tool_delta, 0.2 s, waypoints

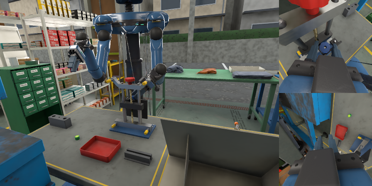R -368 110 813, -10 69 -72, 10 73 68, 22. L -40 295 847, -73 62 -29, -35 3 94, 44. Base. Camera 1231, -1 31 95, 100 4 0

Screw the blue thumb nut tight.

R500501499500500500500 L500502501564500447500 B499500500
